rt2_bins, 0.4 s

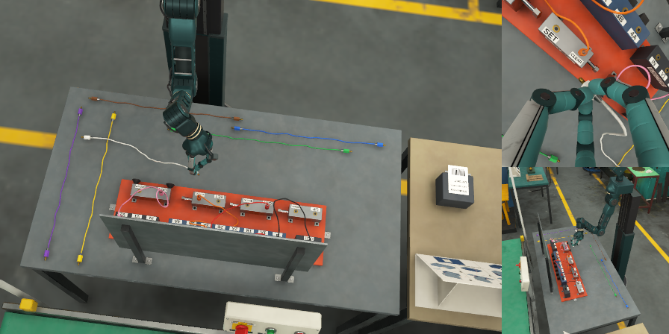R 465 94 176, 42 1 -91, 23 -97 10, 1, tips 0 2 146, 11 7 152, -10 6 152. Base. Camera 1169 254 1927, -39 1 -92, -11 99 6

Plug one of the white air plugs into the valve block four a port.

0 173 118 134 73 109 138 218 128 128 128 128 128 128 128 128 128 128 128 128
